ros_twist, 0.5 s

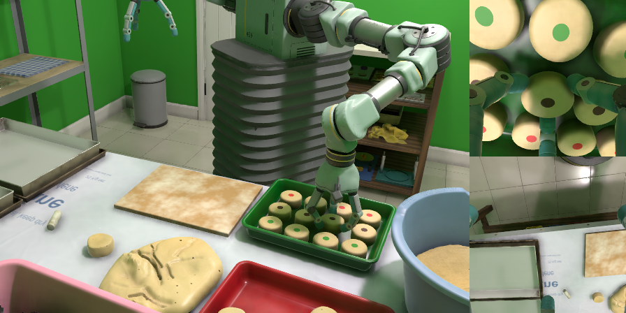R 449 -55 333, 0 0 -100, 0 100 0, 142, tips 0 -82 147, 71 41 147, -71 41 147. L 301 619 34, 0 0 -100, 98 -22 0, 43, tips 0 30 146, 26 -15 146, -25 -15 146. Base. Camera 963 1281 649, -47 -76 -45, -86 52 2

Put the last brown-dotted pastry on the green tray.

right_twist: {linear: {x: 0.000, y: 0.000, z: 0.000}, angular: {x: 0.00, y: 0.00, z: 0.00}}
right_gripper: {position: 0.142}
right_thumb: {thumb_x: 0.000, thumb_y: 0.000, thumb_z: 0.000}
right_index: {index_x: 0.000, index_y: 0.000, index_z: 0.000}
right_middle: {middle_x: 0.000, middle_y: 0.000, middle_z: 0.000}
left_twist: {linear: {x: 0.000, y: -0.001, z: -0.011}, angular: {x: 0.00, y: 0.00, z: 0.00}}
left_gripper: {position: 0.028}
left_thumb: {thumb_x: 0.000, thumb_y: 0.008, thumb_z: 0.001}
left_index: {index_x: 0.008, index_y: -0.004, index_z: 0.004}
left_middle: {middle_x: -0.010, middle_y: -0.006, middle_z: 0.004}
cmd_vel: {linear: {x: 0.000, y: 0.000}, angular: {z: 0.000}}
